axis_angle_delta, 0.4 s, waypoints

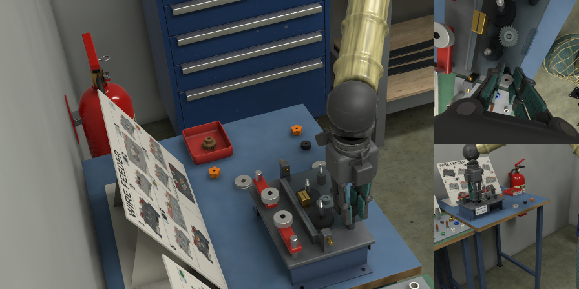R 775 -78 127, 0 0 -100, -97 24 0, 20. Camera 1400 611 1009, -37 -70 -61, -84 54 -11

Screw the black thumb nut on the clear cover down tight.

position: 0.0 0.1 0.1; rotation: 0.00 0.00 1.00 30.1; gripper: 3.2
